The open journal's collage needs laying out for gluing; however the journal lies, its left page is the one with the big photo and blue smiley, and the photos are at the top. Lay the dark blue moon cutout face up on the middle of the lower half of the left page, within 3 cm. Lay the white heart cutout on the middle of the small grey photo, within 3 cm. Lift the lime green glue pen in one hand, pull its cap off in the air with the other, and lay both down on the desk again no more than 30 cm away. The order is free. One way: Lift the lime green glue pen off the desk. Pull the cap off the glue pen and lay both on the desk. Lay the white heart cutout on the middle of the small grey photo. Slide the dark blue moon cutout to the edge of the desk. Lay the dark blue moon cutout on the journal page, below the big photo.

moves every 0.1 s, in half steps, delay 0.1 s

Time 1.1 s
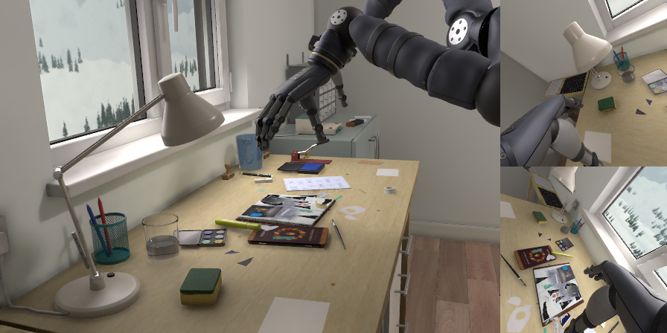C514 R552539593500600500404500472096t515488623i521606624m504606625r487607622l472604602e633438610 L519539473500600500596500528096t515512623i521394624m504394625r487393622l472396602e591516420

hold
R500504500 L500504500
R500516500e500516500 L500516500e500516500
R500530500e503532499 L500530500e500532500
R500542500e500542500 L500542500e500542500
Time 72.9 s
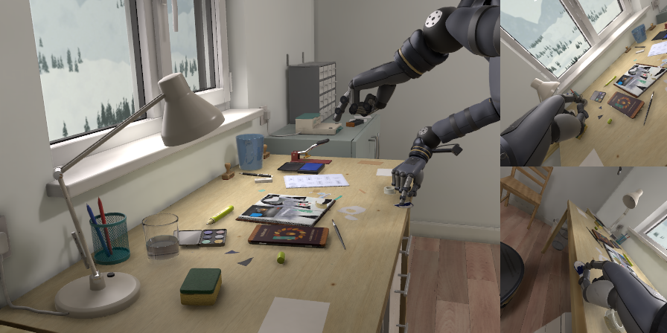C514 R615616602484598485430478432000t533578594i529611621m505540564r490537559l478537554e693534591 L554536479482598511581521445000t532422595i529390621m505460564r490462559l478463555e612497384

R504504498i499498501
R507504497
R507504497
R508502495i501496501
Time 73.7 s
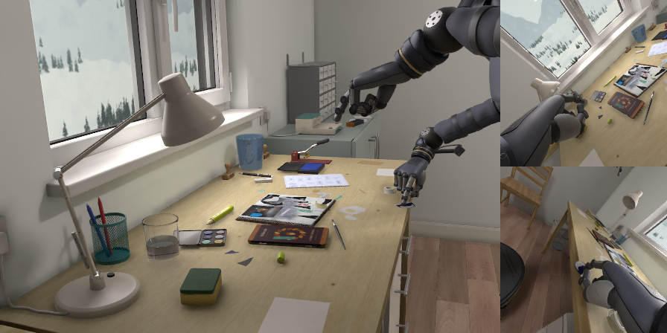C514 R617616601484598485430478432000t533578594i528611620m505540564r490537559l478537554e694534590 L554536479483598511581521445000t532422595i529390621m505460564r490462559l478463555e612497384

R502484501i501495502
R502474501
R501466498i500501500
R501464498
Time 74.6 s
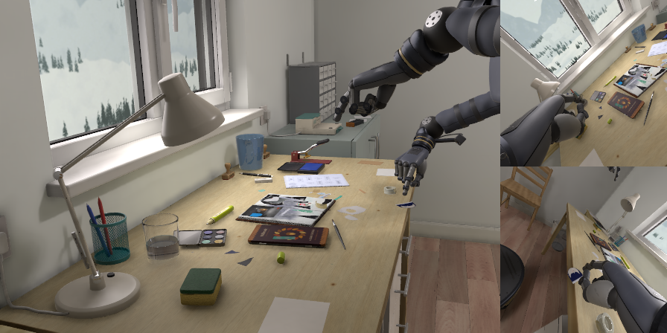C514 R617608601484598486430479432000t533578594i529609621m505540564r490537559l478537554e697528591 L554536479483598511581521445000t532422595i529390621m505460564r490462559l478463555e612497384

R500490500e499494497 L500490500e500490500
R500474500e499478497 L500474500e500474500
R501460498e500462500 L500458500e500460500
R501450498e502454501 L500450500e500454500
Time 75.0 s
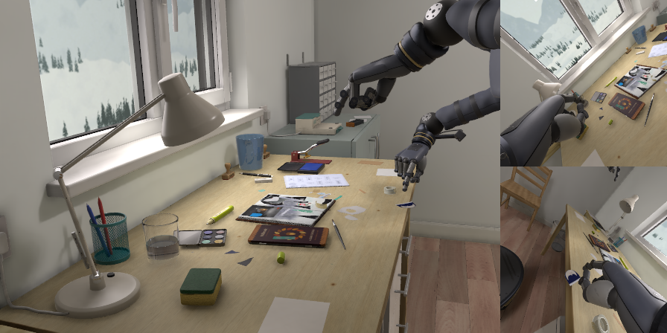C514 R617602601484598486430479432000t533578594i529610621m505540564r490537559l478537554e698524591 L554530479483598511581521445000t532422595i529390621m505460564r490462559l478463555e612492384

R500450500e502454501 L500450500e500454500
R500456500e500458500 L500456500e500456500
R500462500e499460502 L500460500e500460500
R500470500e496466500 L500470500e501466498
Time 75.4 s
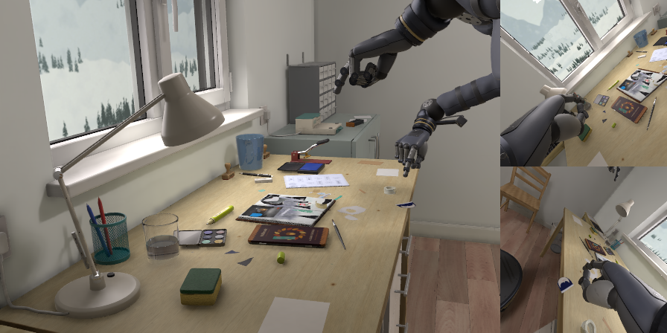C514 R617592601484598486430479432000t533578594i529610621m505540564r490537559l478537554e698514591 L554520479483598511581521445000t532422595i529390621m505460564r490462559l478463555e612482384

R500486500e496480500 L500486500e503480499
Re498496499
hold
hold
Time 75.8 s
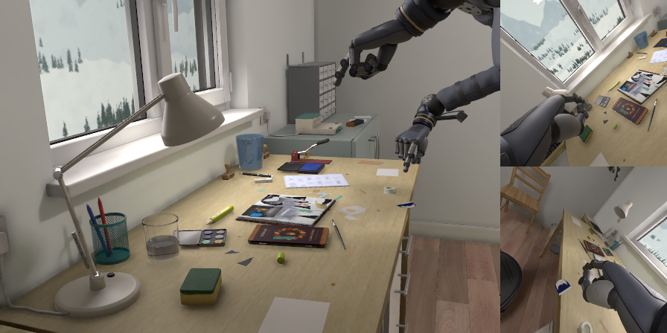C514 R617590601484598486430479432000t533578594i529610621m505540564r490537559l478537554e697512591 L554519479483598511581521445000t532422595i529390621m505460564r490462559l478463555e612480384

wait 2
Rt500495507i499500501m500499503
Rt498479520i497497502m500498519r500501501
Rt491444531i496497502m500523550r500500502l501501501
Rt485423523i496497502m501554555r500501505l501500502
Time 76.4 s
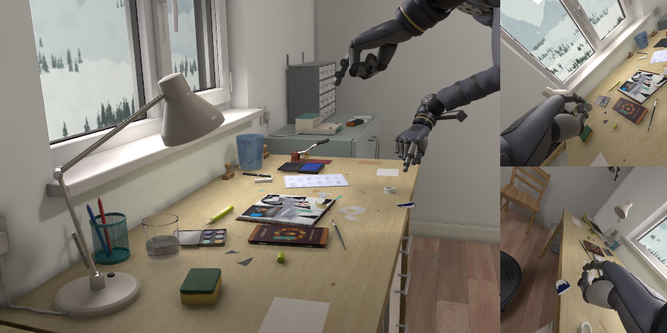C514 R617590601484598486430479432000t533572602i528610622m505538570r490538559l478537554e697511591 L554518479483598511581521445000t532422595i529390621m505460564r490462559l478463555e612480384

Rt487439510i497498501m501564537l501501504
Rt490464498i499498501m501545511
Rt495482496m501520500
Rm500507499r500501501
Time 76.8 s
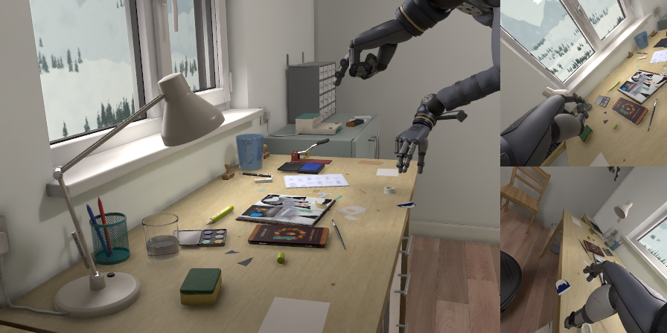C514 R617590601484598486430479432090t518497626i524606624m506599626r490538564l479538558e697511591 L554518479483598511581521445000t532422595i529390621m505460564r490462559l478463555e612480384

Rm500503500l500501501
Rr500501501
R497500498r500501501
R485500494502496504500r500501501e495500504
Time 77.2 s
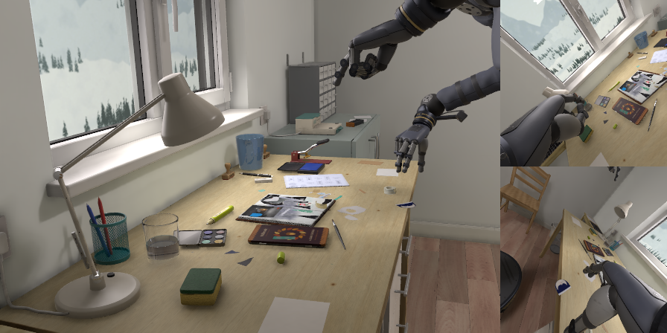C514 R617590601484598486430479432096t515488623i524606624m506606625r490539565l478539559e697512591 L554518479483598511581521445000t532422595i529390621m505460564r490462559l478463555e612480384

R470502487507492511500e491500511
R458504480510490518500r500500501e490500517
R448504474512486523500e485502521
R439502466514484527500e480502525
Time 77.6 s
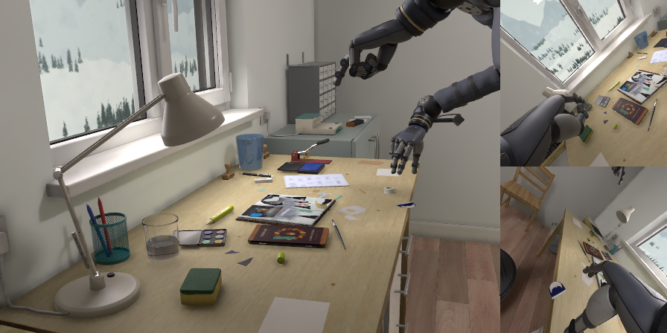C514 R609591598476596490437476426096t515487623i524606624m506606625r490540566l478539559e695512594 L554519479483598511581521445000t532422595i529390621m505460564r490462559l478463555e612480384

R431502456518482529500e475502530
R428502445520482533500e472502532
R429500439522482534500e470500535
R434498435524480533500e466500538
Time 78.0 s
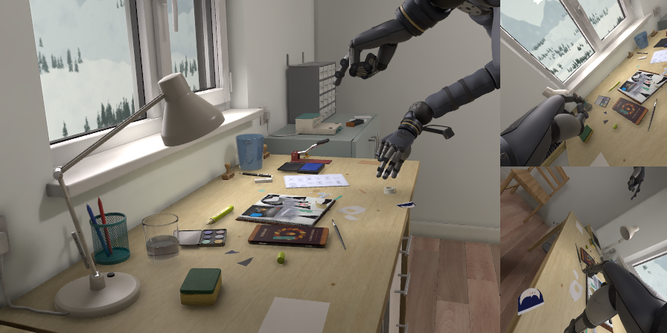C514 R595591590457590497451474417096t515488623i524606624m506606625r490540566l478539559e690512599 L554518479482598511581521445000t532422595i529390621m505460564r490462559l478463555e612480384

R443496431527482532500e462498540
R456498430530482532500e459496541
R473500433533482527500e458494540
R487502439536484521500e454492538
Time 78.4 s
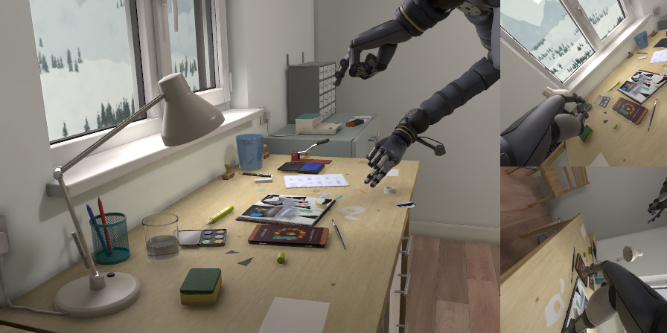C514 R581590573434575508471485405096t515488623i524606624m506606625r490540566l478539559e679511611 L554519479483598511581521445000t532422595i529390621m505460564r490462559l478463555e612480384

R505504445541484517500e451490539
R522508455544482512500e450486538
R540512468548480505500e450484538
R553512481551476500500e449482535
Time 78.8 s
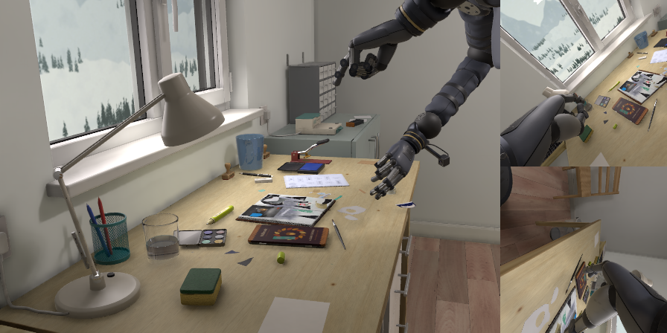C514 R582591563425564519482509402096t515488623i524606624m506606625r490540566l478539559e671509617 L554518479483598511581521445000t532422595i529390621m505460564r490462559l478463555e612480384

R567512493552474494500e448480532
R575510507556472489500e447478531
R579506519558470485500e449478528
R583502528554468483500e451478524
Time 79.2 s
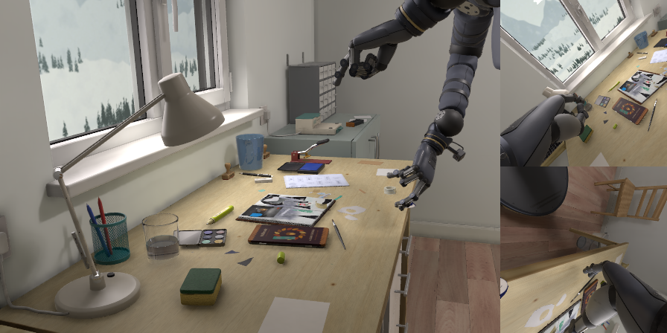C514 R596593561422556529502548412096t515488623i524606624m506606625r490540566l478539559e660505624 L554518479483598511581521445000t532422595i529390621m505460564r490462559l478463555e612480384

R581496536551466481500e454478519
R575492542550466479500e459478518
R568488543547468479500e466482515
R559484542539472481500e468484511
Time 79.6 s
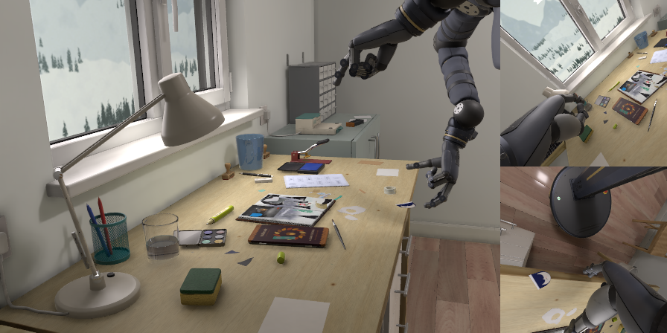C514 R616592570422555531533578446096t515488623i524606624m506606625r490540566l478539559e648499630 L554518479482598511581521445000t532422595i529390621m505460564r490462559l478463555e612480384

R549484539534476483500e472484511
R539484532527478486500e481488505
R529486526521484489500e487492502
R520490517514490492500e492496502
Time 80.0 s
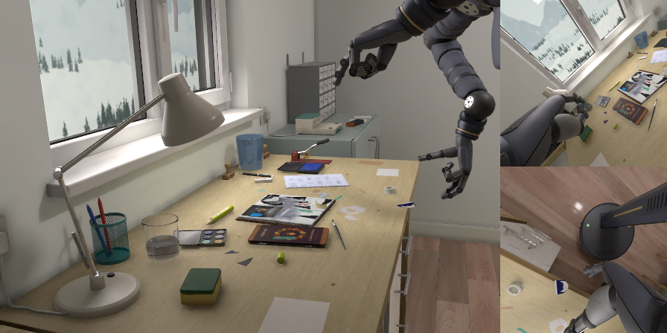C514 R625589578423557530549582471096t515488623i524606624m506606625r490540566l478539559e644496631 L554518479483598511581521445000t532422595i529390621m505460564r490462559l478463555e612480384

R509496508
R501500503503500499500
hold
hold
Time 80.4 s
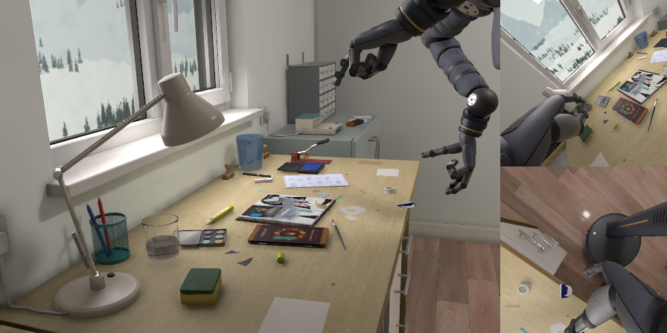C514 R628588580424557530553582479096t515488623i524606624m506606625r490540566l478539559e643496631 L554518479483598511581521445000t532422595i529390621m505460564r490462559l478463555e612480384

hold
R497506501t500507501i500489501m500493500
R495510501t500512501i500484501m500488500e489506498
R495512501t500512501i500486501m500488500e485508498
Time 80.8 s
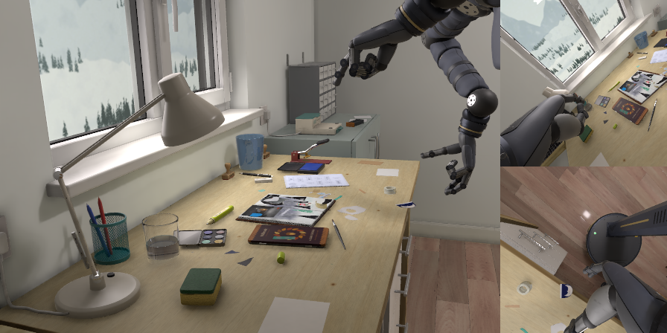C514 R628589580424557530553582479094t515491624i524598625m506602625r490540566l478539559e642496631 L554518479483598511581521445000t532422595i529390621m505460564r490462559l478463555e612480384

R493514503t500511500i500488500m500488500e487506499
R493514503t500508500i500488500m500488500
R495514501t500507500i500489500m500488500
R495514501t500511500i500488500m500488500
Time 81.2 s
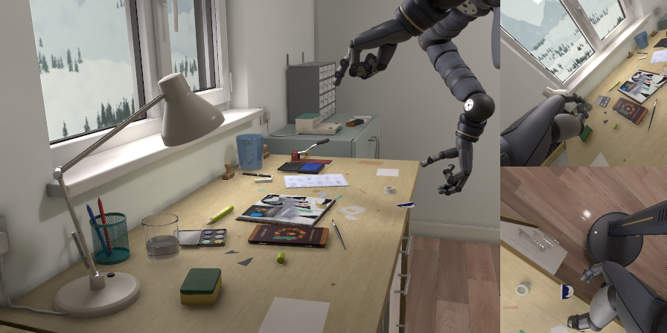C514 R626592581424557530553582479066t515504624i524583626m506588625r490540566l478539559e640497631 L554518479483598511581521445000t532422595i529390621m505460564r490462559l478463555e612480384

R493512503t500512500i500488500m500488500
R493512503t500511500i500494500m500488500
R495514501t500510500i500495500m500495500
R495514501t500510500m500495500
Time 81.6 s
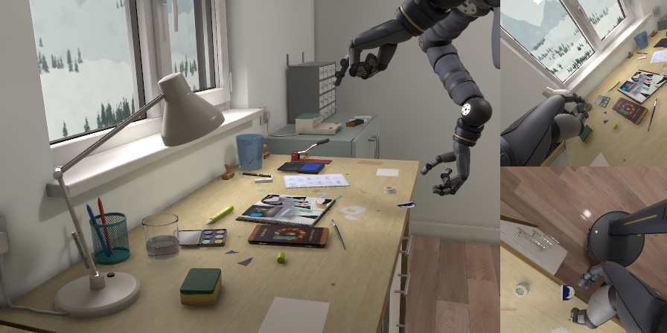C514 R625595581424557530553582479037t515518624i524570626m506571626r490540566l478539559e641499630 L554518479483598511581521445000t532422595i529390621m505460564r490462559l478463555e612480384

R493512503t500502499i500496499m500498499
R493512503t500501500i500499500m500497500
R495514501t500502500i500499500m500499500
R495514501t501508499i499497499m500497499r500501498l501500499
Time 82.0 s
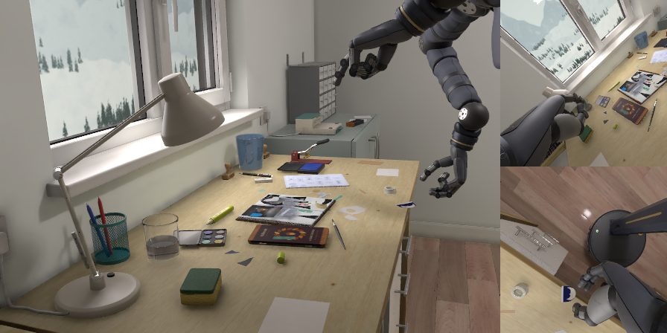C514 R623598582424557530553582479029t515523624i524567625m506568625r490540566l478539559e641501630 L554518479483598511581521445000t532422595i529390621m505460564r490462559l478463555e612480384

R493512503t500501500i499500500m500499500r500501500l501500500
R493512503t499500500i500501500
R495514501t499498501r500500501l500500501
R495514501
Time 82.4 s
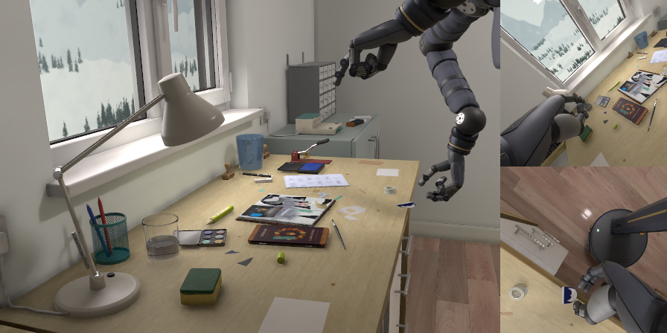C514 R622601582424557530553582479025t515526624i523566625m506567625r490541566l479539559e641502629 L554518479483598511581521445000t532422595i529390621m505460564r490462559l478463555e612480384

R493514503
R492512502
R493512500
R495514501
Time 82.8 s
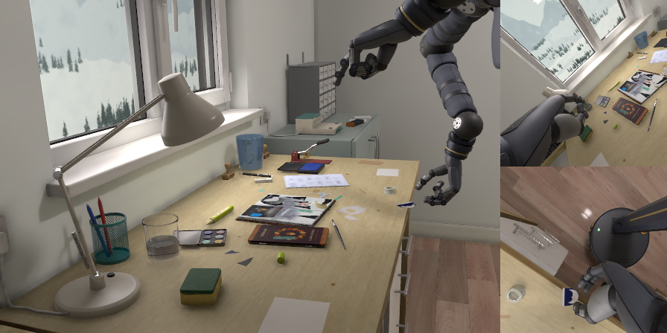C514 R620604583424557530553582479026t515526625i524567625m506567625r490541566l479539560e641504628 L554518479483598511581521445000t532422595i529390621m505460564r490462559l478463555e612480384

R495514504
R493512503
R495512501
R497508501
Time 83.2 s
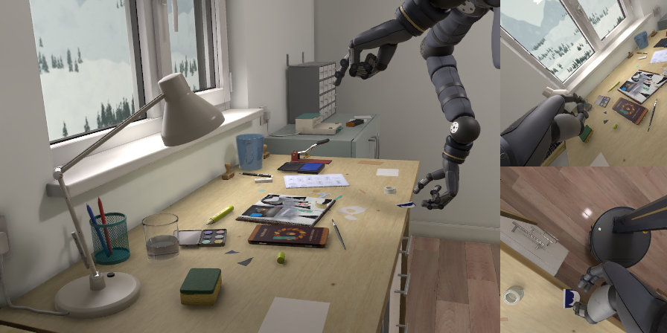C514 R619607583424557530553582479026t515526625i524567625m506567625r490541566l479539560e641505628 L554518479483598511581521445000t532422595i529390621m505460564r490462559l478463555e612480384

hold
hold
R495512504
R488524509498498499500
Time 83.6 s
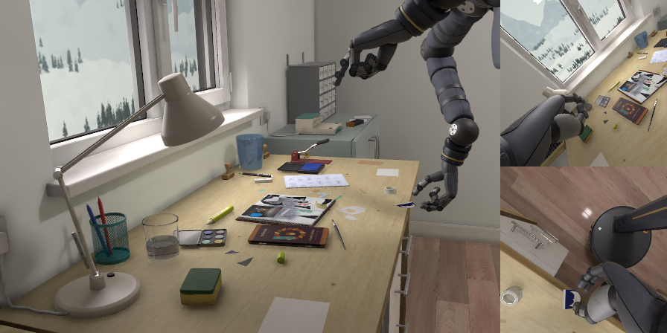C514 R619608584424557530553582479026t515526625i524567625m506567625r490541566l479539560e641506627 L554518479483598511581521445000t532422595i529390621m505460564r490462559l478463555e612480384

R484522511
R482514510
R482506508
R482500508t500501500
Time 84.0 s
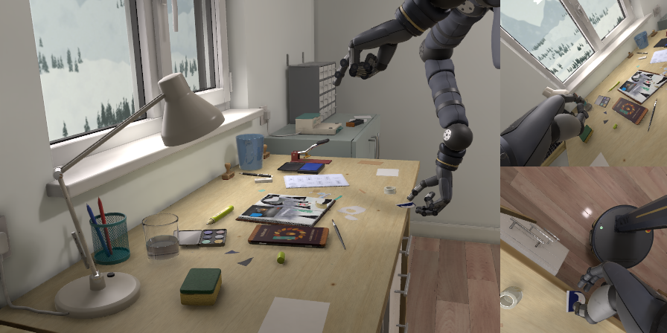C514 R615612586424558529554582479026t515526625i524567625m506567625r490541566l479539560e640506627 L554518479483598511581521445000t532422595i529390621m505460564r490462559l478463555e612480384

R489498503501500503500
R497498501t500503500i500498500m500498500
R503498499501500503500t500506499i500499500r500500499l500500499
R503498499t500504500i500498500m500497500r500499500l501500500
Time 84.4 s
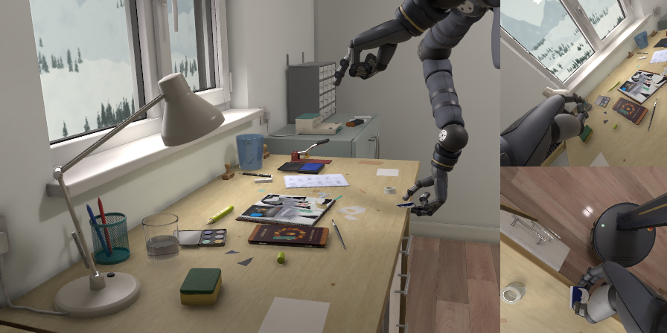C514 R613612587423557529553582479024t515527625i524566625m506566625r490541566l479539560e639506627 L554518479483598511581521445000t532422595i529390621m505460564r490462559l478463555e612480384

R504498498t500502499i500499500m500499500
R504498498t501505499i500497500m500497499r500500499l500500499
R505498499t500504500i500496500m500495500r500501500l499500500
Ri500496500l500500501
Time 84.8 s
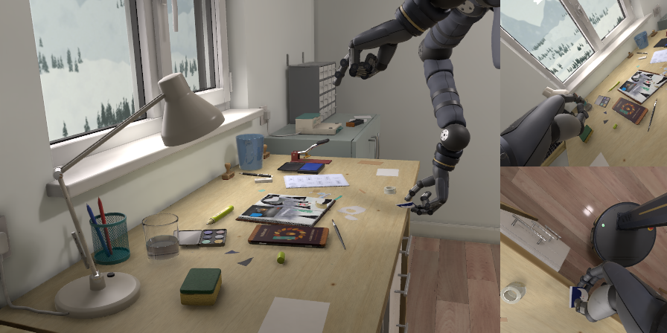C514 R614611586423556529552583479015t515533624i524563625m506563625r490540565l479539559e640506627 L554518479483598511581521445000t532422595i529390621m505460564r490462559l478463555e612480384

R503498499502500501500t500502500i500496500m500496500r500500501l500500501
R503498499502500504500t500503500i500496500m500495500
R503496499t500504500i500496500m500495500
R503494499i500495500m500495500
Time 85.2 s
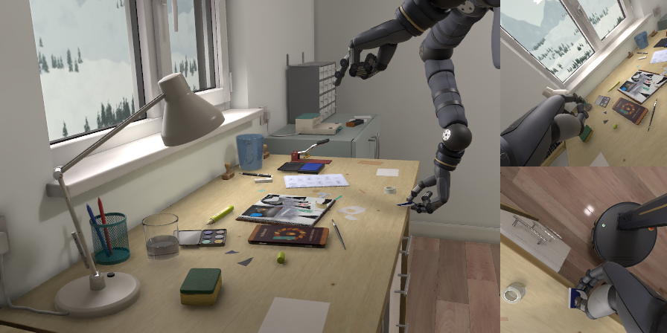C514 R615611586422555530551584480006t515537624i524558625m506557625r490540566l478539560e641507627 L554518479483598511581521445000t532422595i529390621m505460564r490462559l478463555e612480384

R500492500t500504500i500495500m500495500
R497492501t500504500i500495500m500496500
R497492501t500502500i500496500
Rt500503499i499499499m500499499r500500499l501500499
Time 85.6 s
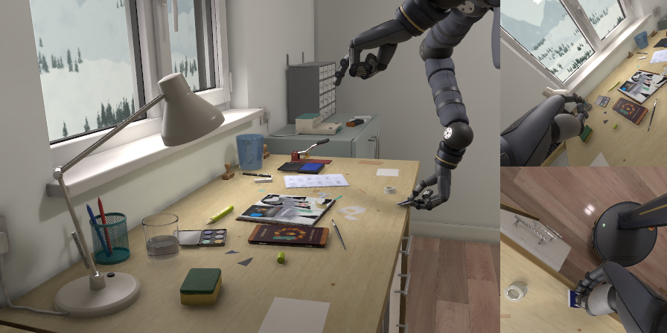C514 R615610586422555530551584480000t515539625i524554626m506552626r490540566l478539560e640506627 L554518479483598511581521445000t532422595i529390621m505460564r490462559l478463555e612480384

R500498500t501508496i499498498m500497497r500500497l501500497
R500498500t501512495i499497498m500496497
Rt501510496i499496498r500500497l501500497
Ri499495498m499495498r500500497l501500497
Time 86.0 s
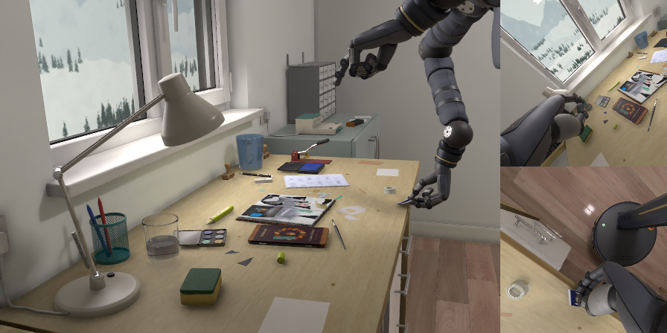C514 R614609586422555530551584480000t516541623i524553625m506552625r490540564l479539557e640505628 L554518479483598511581521445000t532422595i529390621m505460564r490462559l478463555e612480384

Rr500500497
Rr500500497l500500498
R500498500r500500497l500500498
R495488501498500499500
